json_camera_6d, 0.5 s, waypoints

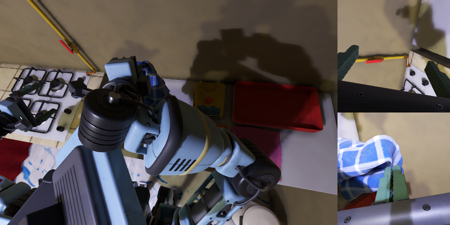R -79 -106 397, 5 -56 82, -10 -82 -56, 2. L -464 -50 584, 34 -60 73, -7 76 65, 110. Base. Camera 898, -11 -35 -93
{"right": {"position": [-0.079, -0.106, 0.397], "rotation": [-0.994, 0.052, 0.097, -0.097, -0.825, -0.557], "gripper": 0.002}, "left": {"position": [-0.464, -0.050, 0.584], "rotation": [0.938, 0.268, -0.218, -0.065, 0.757, 0.650], "gripper": 0.110}, "base": [0.000, 0.000, 0.000]}

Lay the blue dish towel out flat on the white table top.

{"right": {"position": [-0.079, -0.106, 0.397], "rotation": [-0.994, 0.052, 0.097, -0.098, -0.824, -0.558], "gripper": 0.003}, "left": {"position": [-0.464, -0.050, 0.583], "rotation": [0.939, 0.268, -0.217, -0.066, 0.757, 0.650], "gripper": 0.110}, "base": [-0.004, 0.054, 0.002]}
